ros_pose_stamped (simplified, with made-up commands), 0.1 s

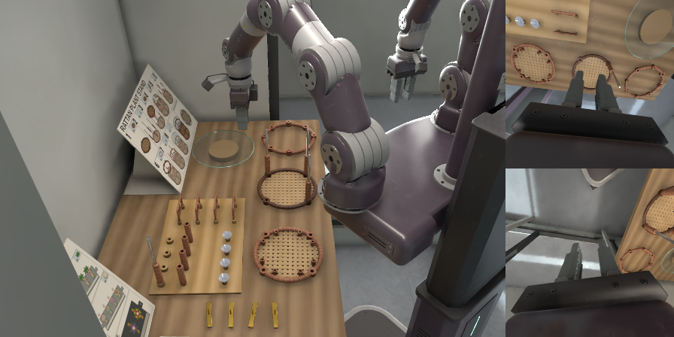R 289 -274 309, 0 0 -100, 34 94 1, 30. L 512 133 288, 0 -1 -100, 75 -67 1, 24. Base. Camera -391 744 1010, 63 -44 -63, -61 -79 -5
right_pose: {position: {x: 0.2895, y: -0.2744, z: 0.3090}, orientation: {x: 0.173, y: 0.985, z: 0.003, w: 0.001}}
right_gripper: {position: 0.0300}
left_pose: {position: {x: 0.5121, y: 0.1328, z: 0.2876}, orientation: {x: 0.913, y: 0.408, z: 0.000, w: 0.004}}
left_gripper: {position: 0.0241}
base: {forward: 0.0000, left: 0.0000, turn_left: 0.000}

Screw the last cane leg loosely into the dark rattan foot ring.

right_pose: {position: {x: 0.2896, y: -0.2744, z: 0.3089}, orientation: {x: 0.173, y: 0.985, z: 0.002, w: 0.002}}
left_pose: {position: {x: 0.4918, y: 0.1928, z: 0.2772}, orientation: {x: 0.788, y: 0.616, z: 0.001, w: -0.002}}
base: {forward: 0.0000, left: 0.0001, turn_left: 0.000}
